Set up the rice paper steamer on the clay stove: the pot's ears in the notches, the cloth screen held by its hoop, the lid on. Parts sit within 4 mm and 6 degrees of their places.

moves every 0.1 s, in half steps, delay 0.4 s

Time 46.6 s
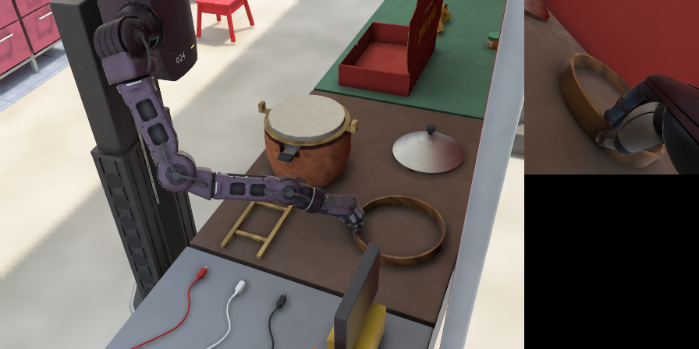C540 R536755502542591496590458493003t513531605i518547607m503545605r489546602l476544592e433704500

hold
R501482502
R501458502
R498430501500498500500
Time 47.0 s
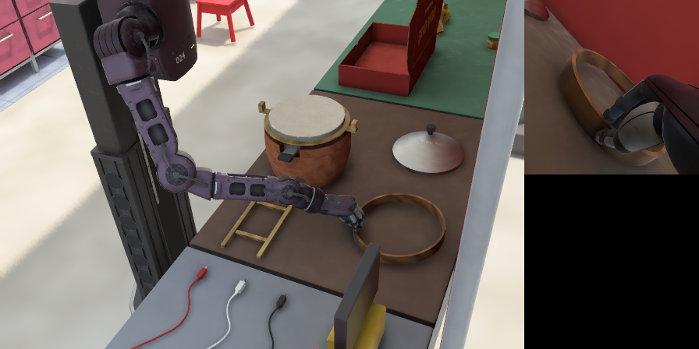C540 R536755502542591496590458493001t514532605i519546606m503544604r489545602l477544592e433704500

R496414501500496500500e489474447
R491400502500488500500
R485392504501482502500
R480388504500476503500
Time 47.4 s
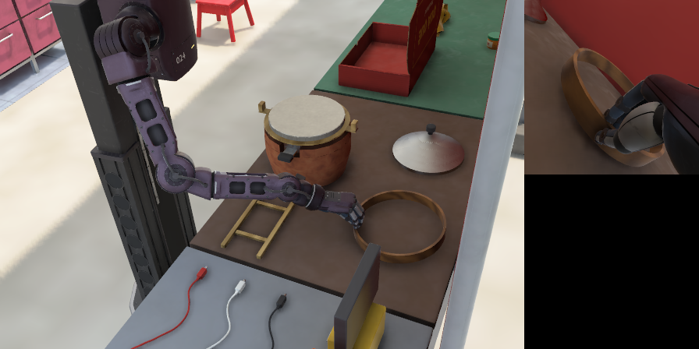C540 R536751501542591496590458492001t514532605i518546606m503544604r489545602l477544592e432704498

R478386505500472503500
R478386505501472504500t499520492i498487495m501497499r501498499
R478388508501472504500
R470398520500468503500
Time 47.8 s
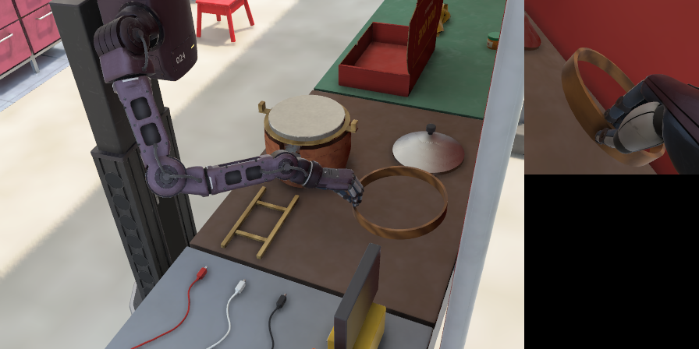C540 R535734502542591499591458498001t514532605i518546606m503544604r489545602l477544592e430696485

R458416538500464503500
R445452559498462504500
R435484578500462503500
R431500589500462503500
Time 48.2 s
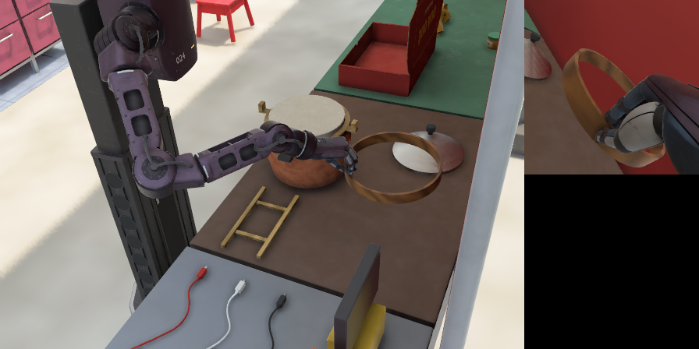C540 R530711503539592506591461514001t513532605i517546606m504544605r489545602l477544592e430680470

R431504592500462503500
R435504594500462503500
R437504595500460503500
R439504596498460501500
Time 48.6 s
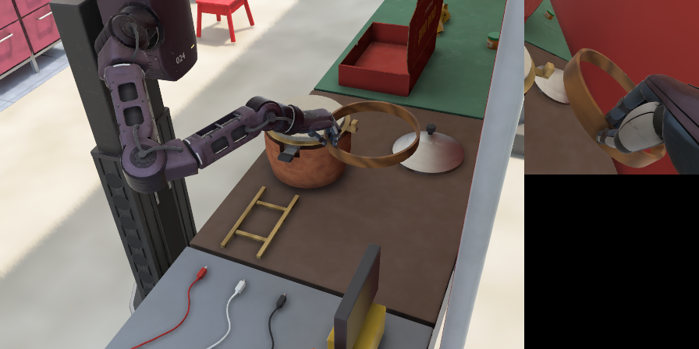C540 R518698514533593515584464540000t512532605i516546606m504545605r490545602l476544592e428671464

R442504593498462501500
R454504578498470501500m500496497r500499500l501499499
R465502561498478501500
R482500534501488502500
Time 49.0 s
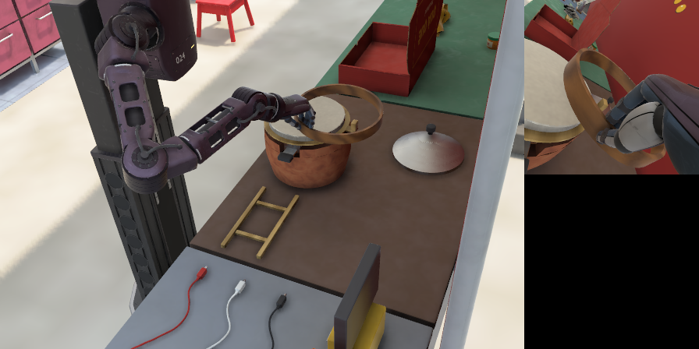C540 R504699534526594522571466562000t512532605i516546606m504545605r490545602l476544592e428672464

hold
hold
hold
R500508506494500500500
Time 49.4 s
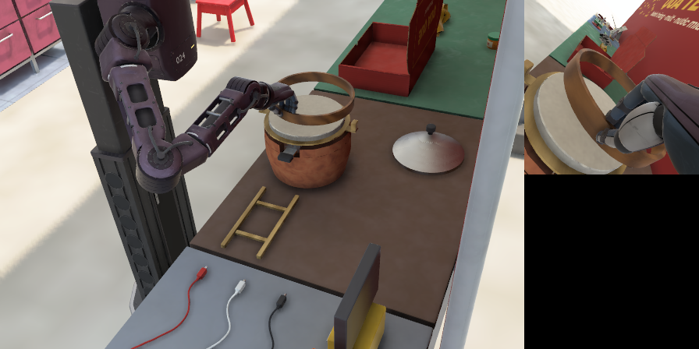C540 R495699549520595526557468576000t512532605i516546606m504544604r490545602l476544592e434676468

R499518511488500502500
R499522511486500502500
R499524508488500502500
R498528504493500501500
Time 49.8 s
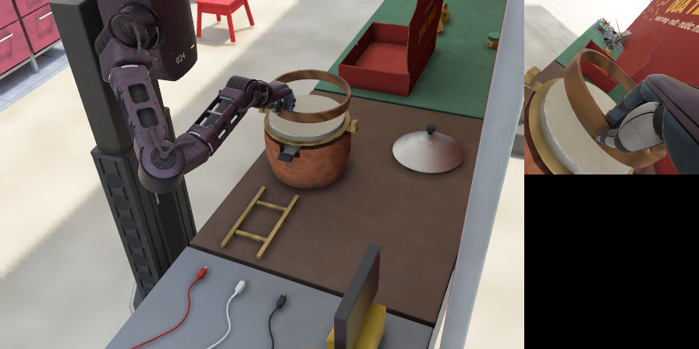C540 R493700551518595527554468577000t512532605i516546606m504544604r490545602l477544591e434676468

R498528501
R493520495
R491512489502500499500
R491512492505500496500
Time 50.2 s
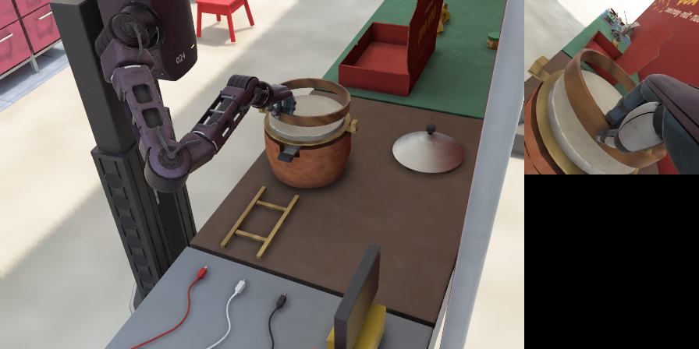C540 R493704552517597519555475580000t512532605i516546606m504544604r490545602l477544591e437678471

R493516495506500495500
R497520497508500494500
R499520498509500495500
R500518503509500495500
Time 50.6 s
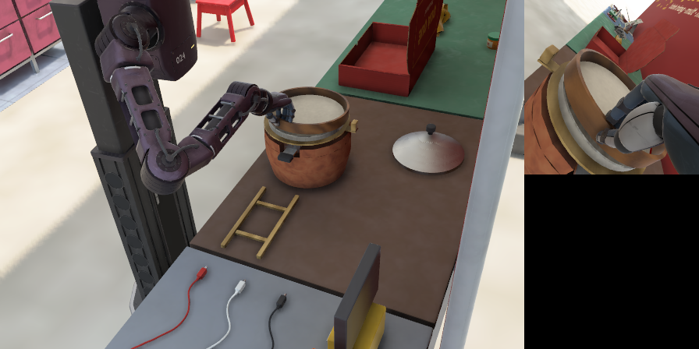C540 R492709551517597518555476580000t512532605i516546606m504544604r490545602l477544591e434679471

R500514503506500495500t500519492m500496498r500498499l501500500
R500508503
hold
hold
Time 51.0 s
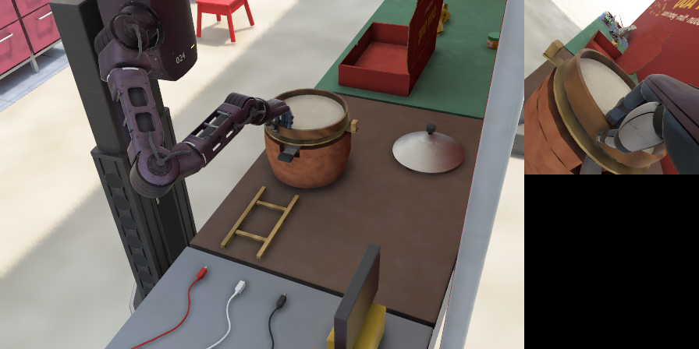C540 R492712550520595523554470579000t512532605i516546606m504545604r490545602l477544591e429680470

Rt500510497i501493498m500498499r500499500
Rt500501500i501500500m501500500r501500500
Rt500498500i500502500m500502500r500502500l500502500
Rt500497499i499506500m500504500r500504500l500505500
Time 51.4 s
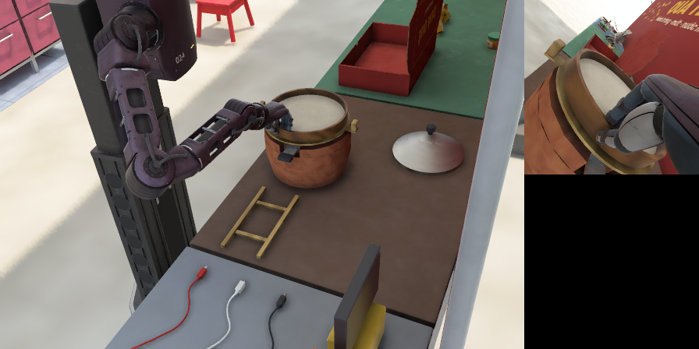C540 R491714550523594526553466578000t512533605i516546606m504545604r489545602l477544591e428681470

Rt500493499i499509499m499509500r500508500l499510500
Rt500493499i500510499m500507501r500507500
Rt500496500m500504501l500507500
R501500502i502501500
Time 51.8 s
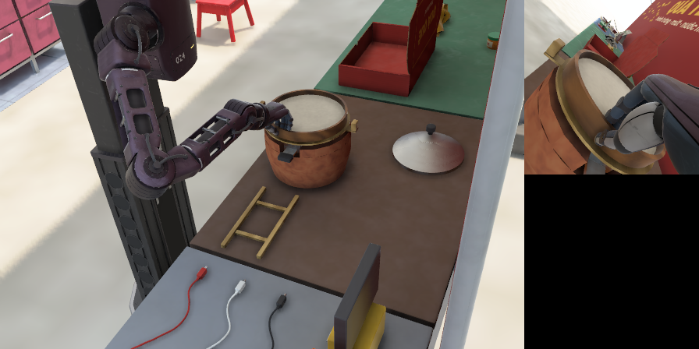C540 R491714550523594526553466578004t513530605i516547606m504546604r490546602l477545591e428681470

Rt500501500i502498500
Ri501497500m500501500
hold
hold
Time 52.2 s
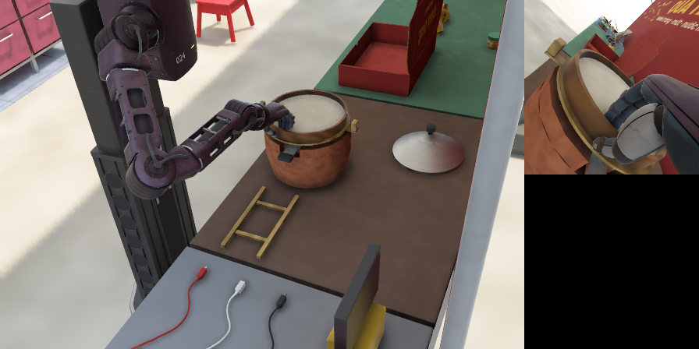C540 R492714550523594525553466578019t513524604i516557605m504553605r490554602l477554591e428681470

R500480503t500488500i500511500m500512500r500512500l500513500
R500460503i500512500r500513500
R500452503m500510500
R500454503
R501470502
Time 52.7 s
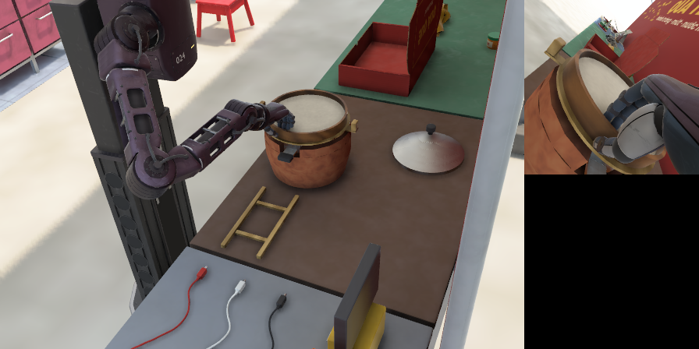C540 R492714550523594525553466578017t513525604i517554605m504554605r490554602l477555591e428681470

hold
hold
hold
B500502500
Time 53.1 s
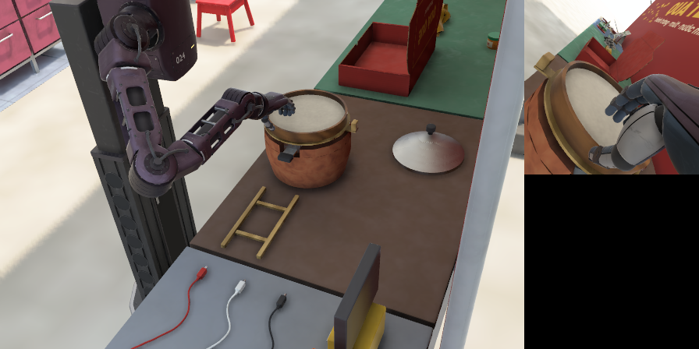C540 R492705550523594525553466578040t512513604i517566605m504566605r490566602l477568591e430678468

B500509498
B501520496
B501530495
B501540493
B502548491
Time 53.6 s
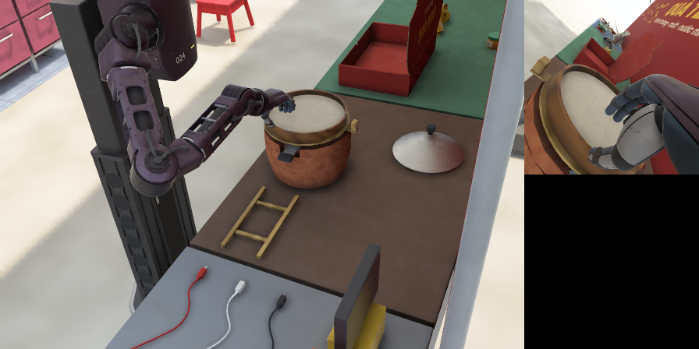C540 R492704550523594525553466578041t512513604i517566605m504566605r490567602l477568591e430678468

B502555490
B502561489
B502566488
B503568488
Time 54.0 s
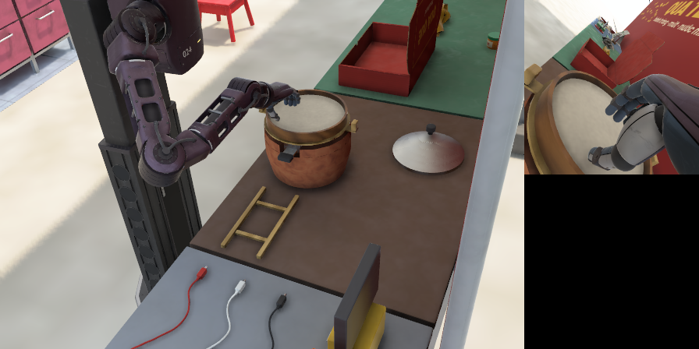C540 R496704560523594525554466577041t512513604i517566605m504566605r490567602l477568591e434678479

B503570488
B502568488
B502567488
B502563489
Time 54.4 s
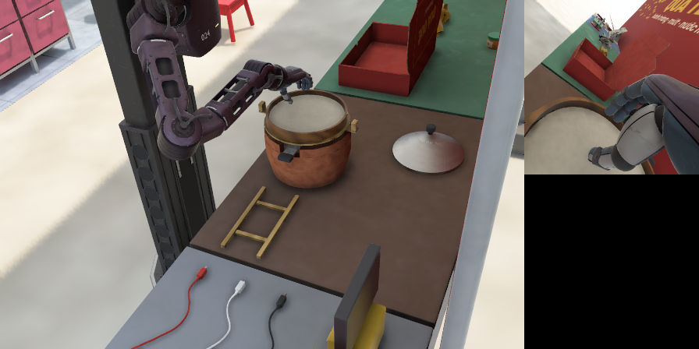C540 R506704580524594524557466575041t512513604i517566605m504566605r490567602l477568591e441678501

B502558489
B502550491
B502543492
B501534494
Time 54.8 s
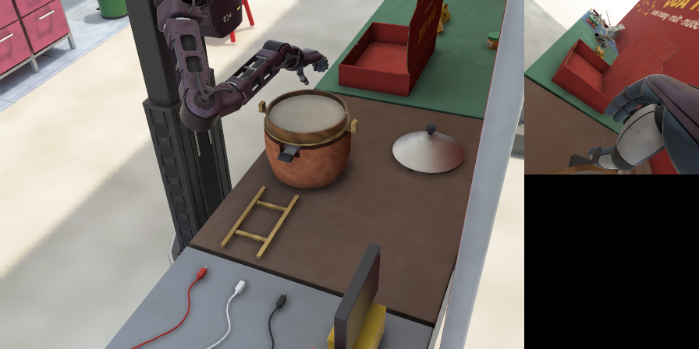C540 R518704603525594523559466573041t512513604i517566605m504566605r490567602l477568591e450678527

B501524496
B501513498
hold
hold
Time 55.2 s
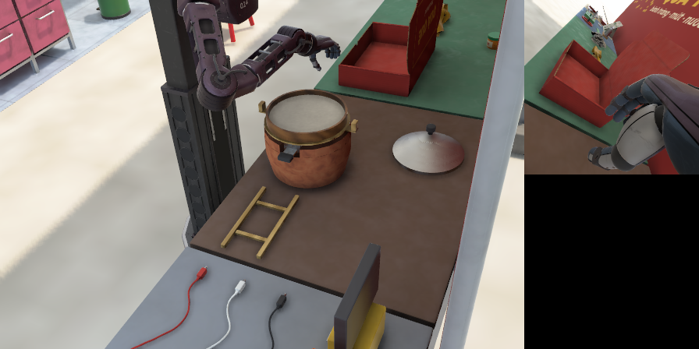C540 R527704619525594523561466572041t512513604i517566605m504566605r490567602l477568591e458678546

hold
hold
hold
R523506493498508501500
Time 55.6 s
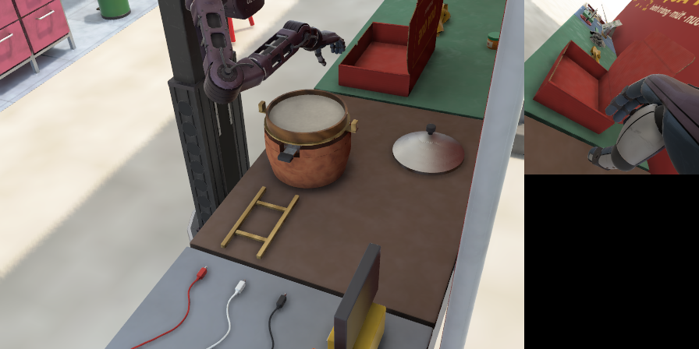C540 R532704626525594522562467571041t512513604i517566605m504566605r490567602l477568591e460678551

R544514478500518503500
R567520467498528504500
R583524462498532504500
R589526459498534504500
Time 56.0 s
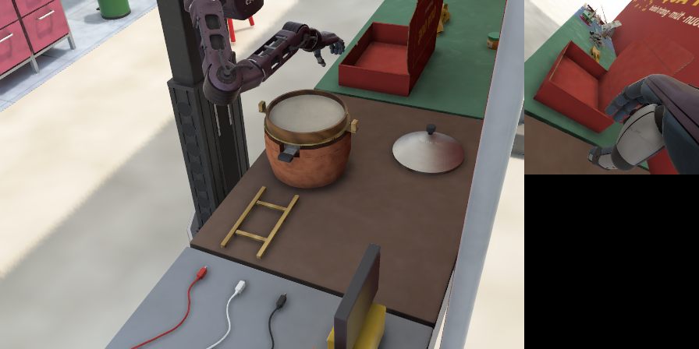C540 R531704625525594522562466571041t512513604i517566605m504566605r490567602l477568591e461678551

R590526458498536504500
R590526458497538505500
R590526455497538505500
R587526451497536503500
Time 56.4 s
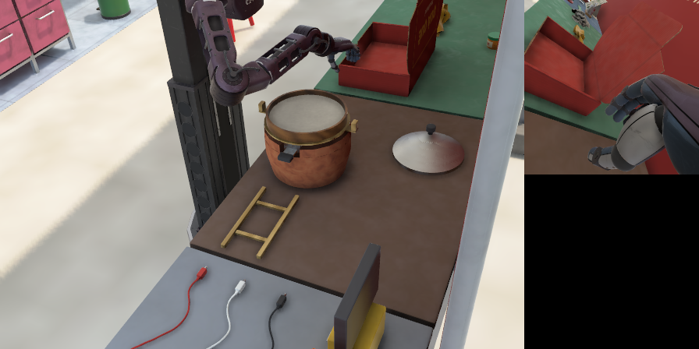C540 R544708619526595517574469559041t512513604i517566605m504566605r490567602l477568591e465681554

R582526442498536504500
R575526437498536504500
R571526432498538504500
R568526429500538503500
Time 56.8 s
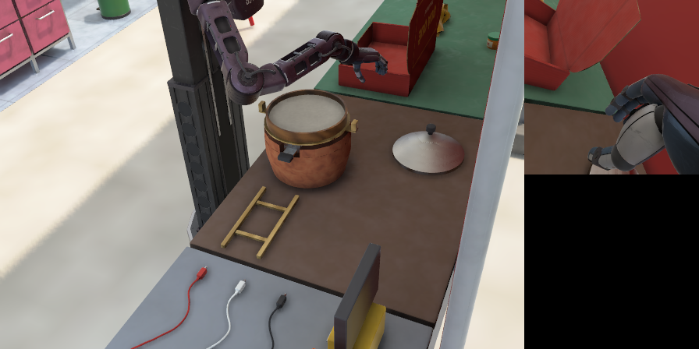C540 R563714609525596510588473539041t513513604i517566605m504566605r490567602l477568591e474685561

R567526428500536503500
R567524428498536504500
R565524432498534504500
R553518445500528503500
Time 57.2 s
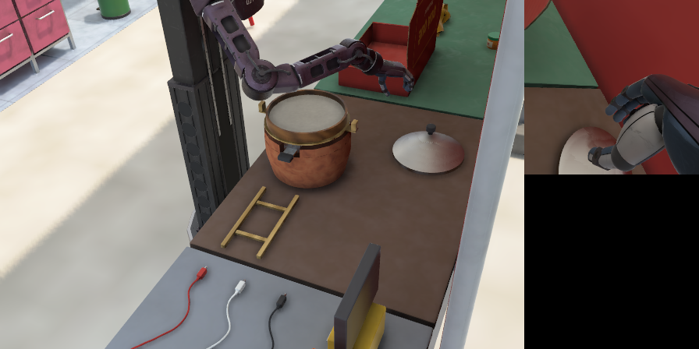C540 R579720595523597503596476514041t513513604i517566605m504566605r490567602l477568591e483686567

R539514462500520503500
R520506480498512501500
R506500495
hold
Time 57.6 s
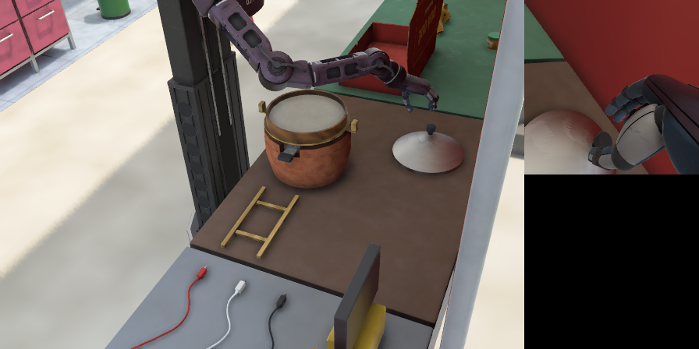C540 R592726579520598498597480490041t513513604i517566605m504566605r490567602l477568591e494684574

hold
hold
hold
R500514503
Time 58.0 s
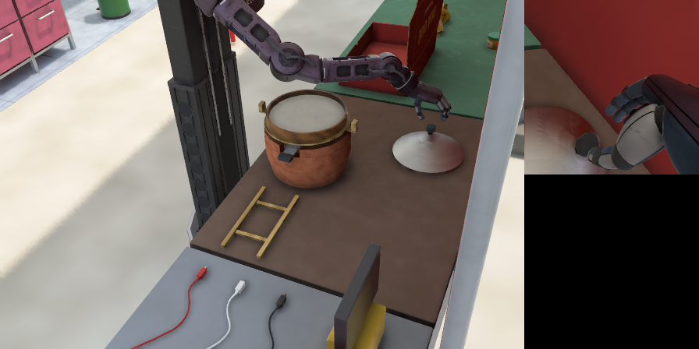C540 R598728574518598496596482480041t513513604i517566605m504566605r490567602l477568591e500681578

R498530504499502498500
R498538504
R500534503
R500530503
R498524501
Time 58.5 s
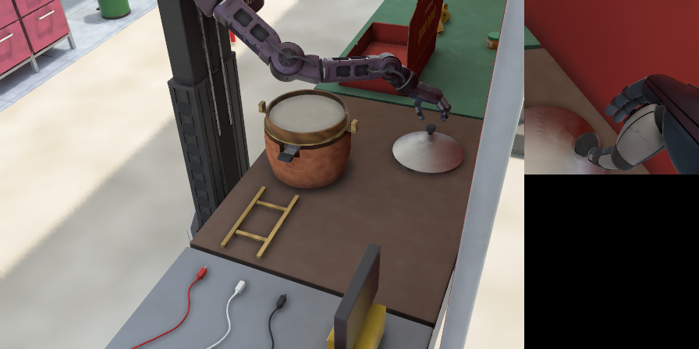C540 R598728574518598496596481480041t513513604i517566605m504566605r490567602l477568591e500681579

hold
R500502503
hold
hold
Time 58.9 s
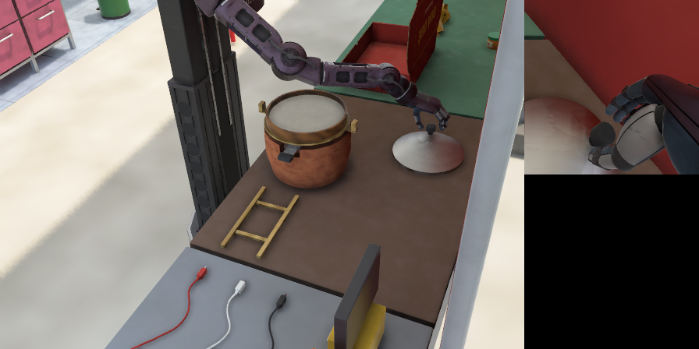C540 R598736574519598496596481480041t513513604i517566605m504566605r490567602l477568591e502683582

hold
hold
hold
hold
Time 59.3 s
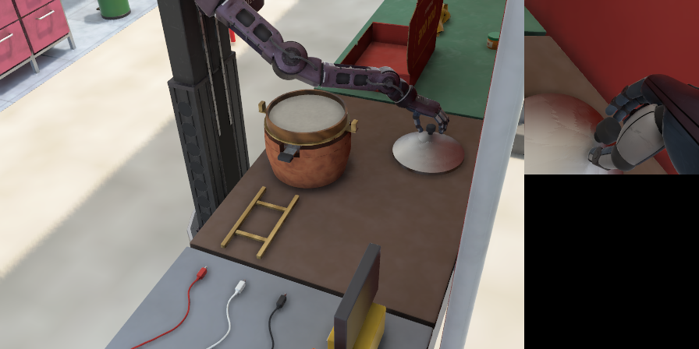C540 R598738574519598496596481480041t513513604i517566605m504566605r490567602l477568591e502683583

hold
Rt500506500i500495500m500495500r500495500l500494500
hold
Rt500506500i500495500m500495500r500495500l500494500
Rt500504500i500495500m500495500r500495500l500494500
Rt500504500i500495500m500495500r500495500l500494500
Rt500504500i500495500m500495500r500495500l500495500
Rt500504500i500495500m500495500r500495500l500495500
Rt500499500i500495500m500495500r500495500l500495500
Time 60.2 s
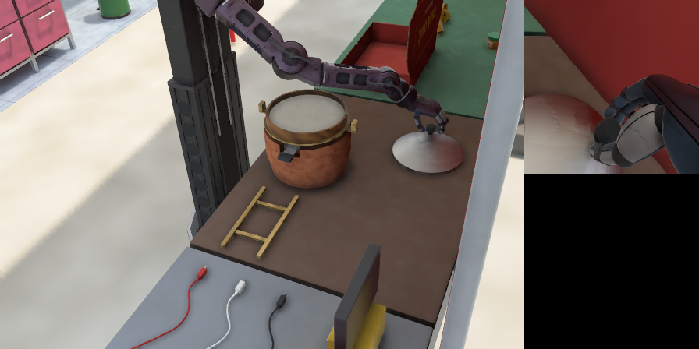C540 R598738574519598496596481480031t513518604i517561605m504561605r490562602l477562591e502683583

Rt500503499i500498499m500499499r500494500
R497498503t501509498i500496499m500499499
Rt501516496i500495498m500498499
Rt501516496i500493498m500496499
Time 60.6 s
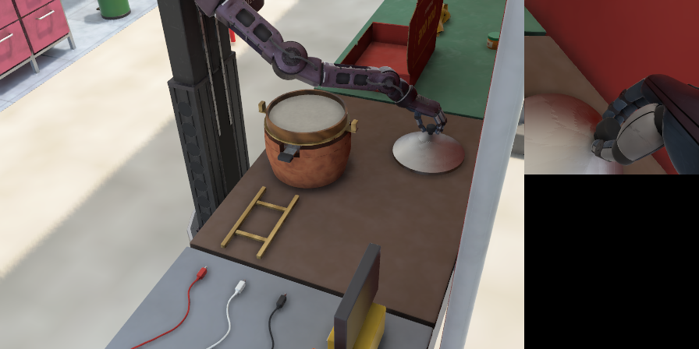C540 R598738574519598496596481480023t513521605i517556606m504556606r490556602l477556591e502683583

Rt500511498i500494499r500499500l500499500
Ri499493498
hold
Rt501510497
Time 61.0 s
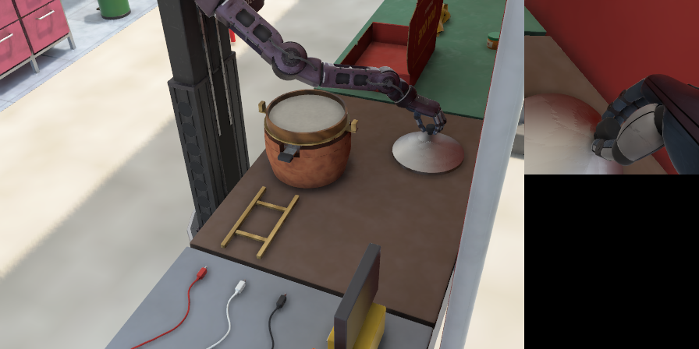C540 R597738574519598496596481480021t513522604i518555605m504556605r490551602l477552591e502683583

R500498503
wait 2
R500476503
R497452503e490492472
R491428502500496500500
R484410500500494500500
R476398499500492500500t501513496
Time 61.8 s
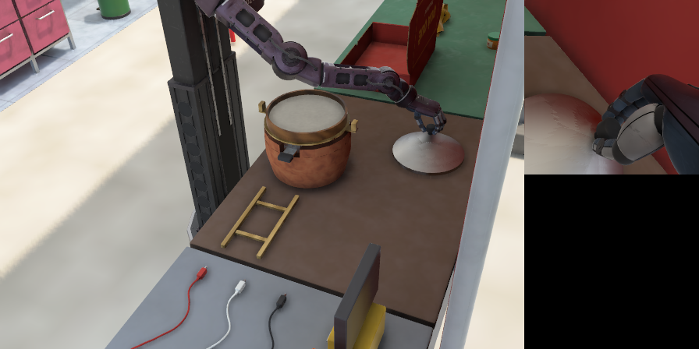C540 R597738574519598496596481480020t513523604i517555605m503556606r490550602l477551591e502683583

R469392500500488500500t501514496i500492498m500495498
R466388500500486500500t501515496
R463388500501486502500
R464390501501486502500
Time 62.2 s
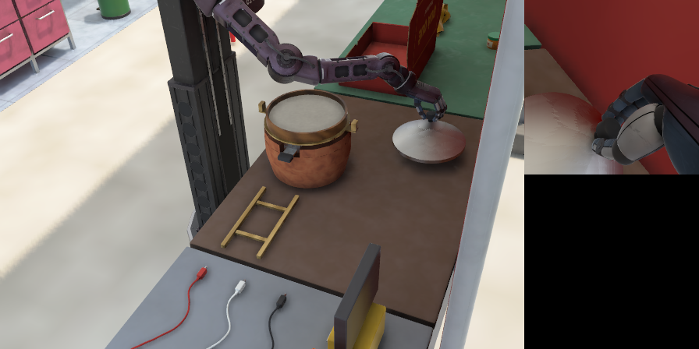C540 R596725574519598496596481482020t513523604i517555605m503555606r490550602l477551591e498681575

R463392500500486500500e484454456
R446406498500486500500
R424428496501484502500
R404462495501482502500
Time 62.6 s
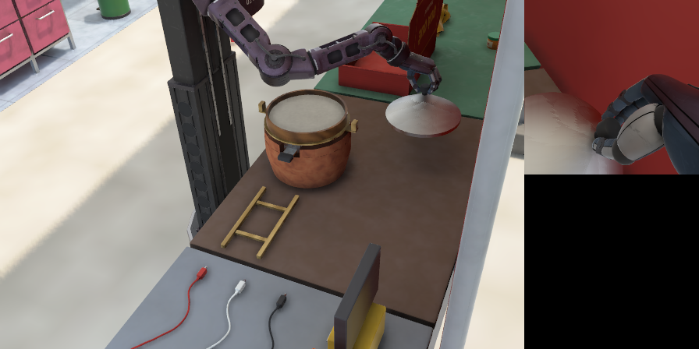C540 R589702573519598497598480490020t513523604i518555605m503556606r490549602l477551591e493675565

R393488494501482502500
R385500495500484500500
R384504496500484500500
R385504495501482502500
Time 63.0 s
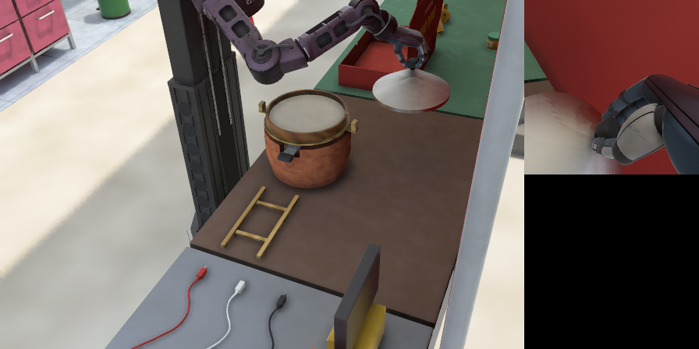C540 R578684573520598499598480500020t513523604i518555605m503556606r490549602l477551591e486668555

R385504495501482502500
R387504496501484502500
R388504495501484502500
R387504493501482502500
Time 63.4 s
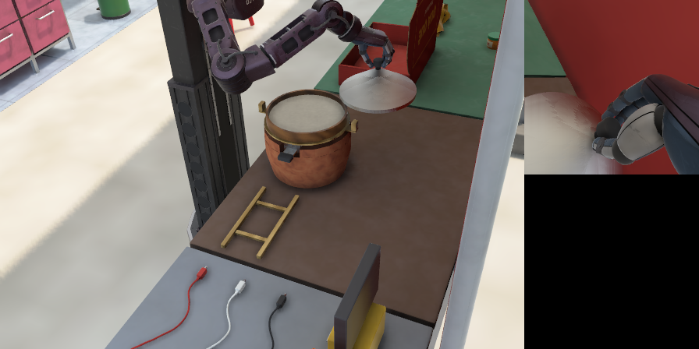C540 R555683571520598501597480512020t513523604i518555605m503556606r490549602l477551591e465668547

R393504494501484502500
R412502495501486502500
R438500498500490500500
R467500499
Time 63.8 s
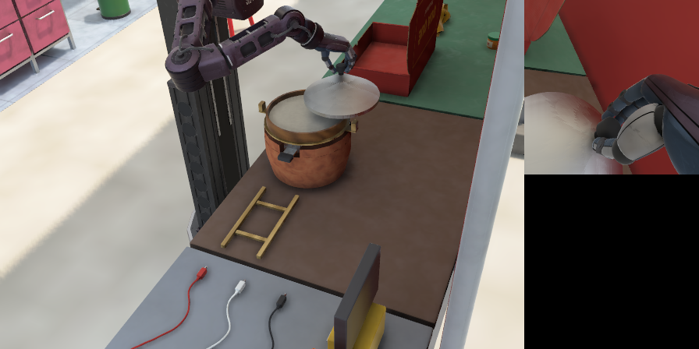C540 R534684570519598504596480522020t513523604i518555605m503556606r490549602l477551591e439660543

R490500501
hold
hold
hold
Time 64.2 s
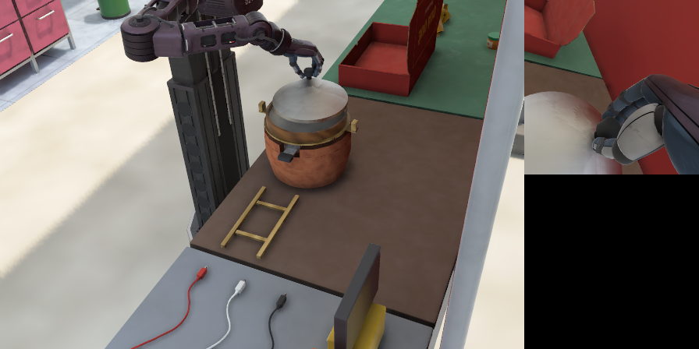C540 R512684569519598506592480533020t513523604i518555605m503556606r490549602l477551591e419638545

Rt500514496m501494498
hold
R503500503
hold
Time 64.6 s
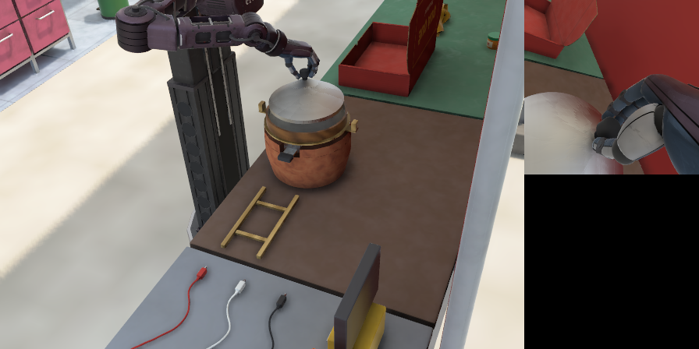C540 R511685569519598506592480533020t513523604i518555605m503556606r490549602l477551591e417635545

hold
R501498502
R501500502
R501514502498500501500
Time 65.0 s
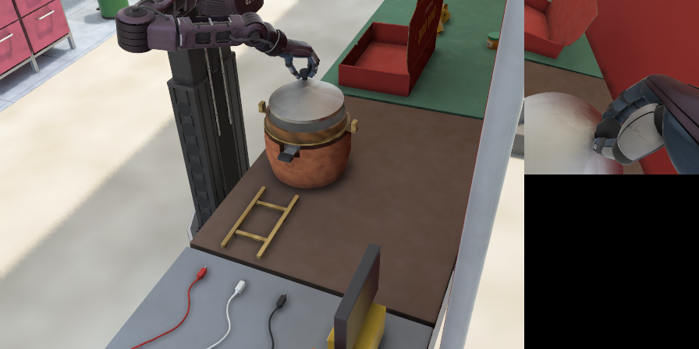C540 R511685569519598506592480533020t512523604i518555605m504556606r490549602l477551591e418636545

R503526503498500504500
R503530503
R501526502
R500524503
R500520503
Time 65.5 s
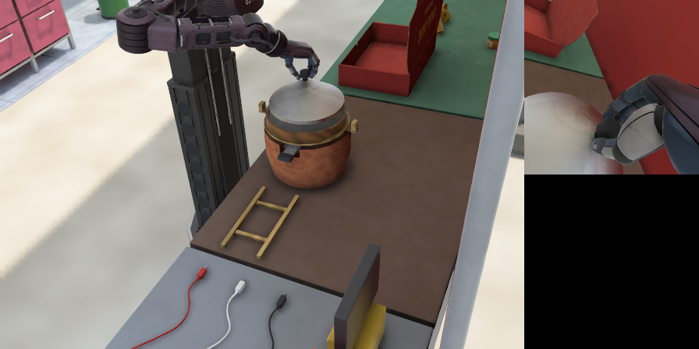C540 R511686569518598506592481533020t512523604i518555605m504556606r490549602l477551591e418636545

R501512504
hold
hold
hold
